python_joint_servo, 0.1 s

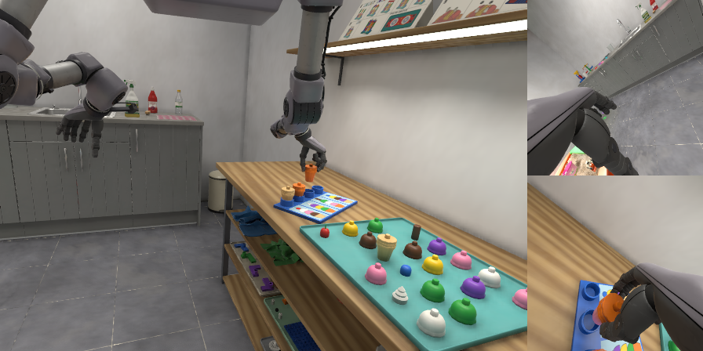R joints 18 6 59 -32 -72 87, 505 -430 912, 0 0 -100, 17 -98 0, 45, tips 15 15 125, 23 74 125, 5 74 126, -12 41 60, -27 38 54. L joints -30 23 132 157 76 -125, 312 333 1008, 9 22 -97, -76 -61 -21, 96, tips 15 12 123, 26 -105 124, 5 -106 125, -16 -106 122, -40 -102 103. Torso joints 662. Base. Camera -678 14 1211, 94 -20 -27, -19 -98 8
right.servo_j([0.309, 0.108, 1.035, -0.559, -1.254, 1.525])
right.gripper.move(0.045)
right.move_thumb(0.015, 0.015, 0.125)
right.move_index(0.023, 0.074, 0.125)
right.move_middle(0.005, 0.074, 0.126)
right.move_ring(-0.012, 0.041, 0.060)
right.move_little(-0.027, 0.038, 0.054)
left.servo_j([-0.518, 0.400, 2.311, 2.738, 1.321, -2.189])
left.gripper.move(0.096)
left.move_thumb(0.015, 0.012, 0.123)
left.move_index(0.026, -0.105, 0.124)
left.move_middle(0.005, -0.106, 0.125)
left.move_ring(-0.016, -0.106, 0.122)
left.move_little(-0.040, -0.102, 0.103)
torso.move(0.662)
base.move(0.000, 0.000, 0.000)

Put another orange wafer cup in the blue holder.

right.servo_j([0.313, 0.108, 0.999, -0.566, -1.224, 1.548])
right.gripper.move(0.030)
right.move_thumb(0.016, 0.020, 0.124)
right.move_index(0.023, 0.071, 0.125)
right.move_middle(0.005, 0.072, 0.125)
right.move_ring(-0.011, 0.041, 0.060)
left.servo_j([-0.518, 0.401, 2.311, 2.739, 1.322, -2.189])
